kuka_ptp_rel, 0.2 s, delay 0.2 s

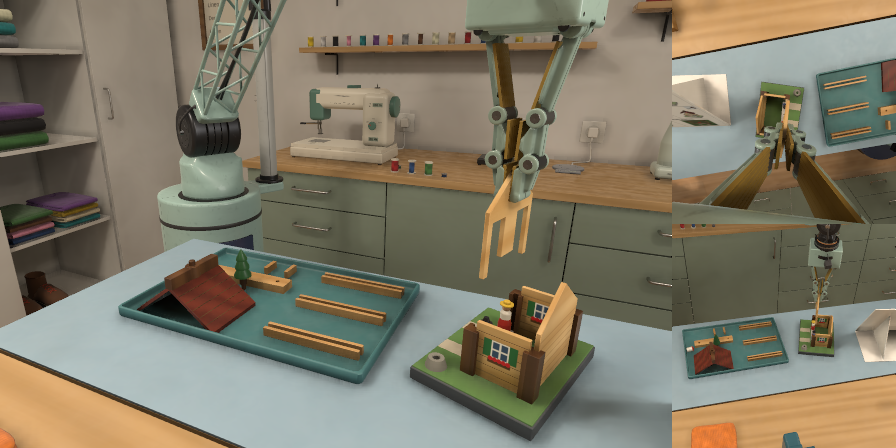R joints 1 44 59 0 77 -100, 977 -24 252, 0 0 -100, -99 -15 0, 4. Torso joints 33. Base. Camera 1274 -512 382, -75 57 -32, 61 79 0

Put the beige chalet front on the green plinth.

PTP_REL {A1 -0.01, A2 0.41, A3 1.68, A4 0.00, A5 -2.11, A6 0.01}
GRIP(0.0)
